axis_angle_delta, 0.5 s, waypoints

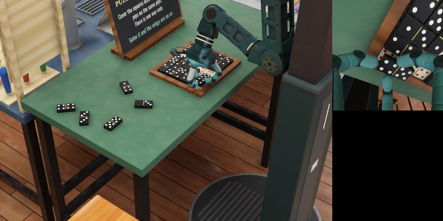R 267 36 31, 3 -4 -100, 2 -100 4, 34, tips 0 -25 136, 22 13 137, -22 13 137. Base. Camera -582 1295 1168, 48 -60 -64, -79 -62 0

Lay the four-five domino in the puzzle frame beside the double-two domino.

position: 0.4 0.1 -1.0; rotation: 0.51 -0.69 0.51 0.1; gripper: 1.9; thumb: 0.0 0.0 0.0; index: -0.3 -0.2 -0.2; middle: 0.4 -0.2 -0.1
base: 0.0 0.0 0.0
